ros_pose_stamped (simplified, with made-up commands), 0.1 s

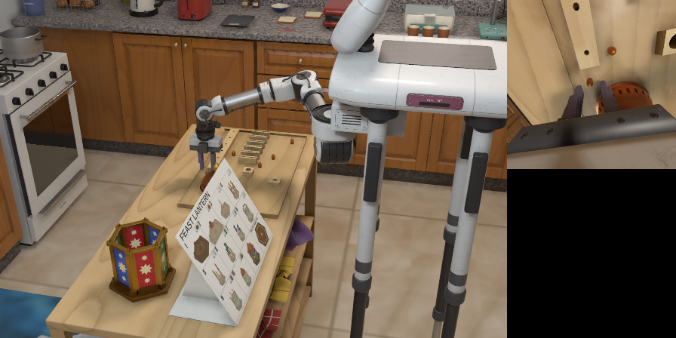R 721 -241 50, 0 1 -100, -100 -3 0, 31. Base. Camera 53 1685 1181, 22 -84 -49, -97 -24 -2
pose: {position: {x: 0.7207, y: -0.2409, z: 0.0496}, orientation: {x: -0.716, y: 0.698, z: 0.003, w: 0.002}}
gripper: {position: 0.0312}
base: {forward: 0.0000, left: 0.0000, turn_left: 0.000}

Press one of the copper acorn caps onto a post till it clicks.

pose: {position: {x: 0.7227, y: -0.2412, z: 0.0446}, orientation: {x: -0.713, y: 0.701, z: 0.003, w: 0.002}}
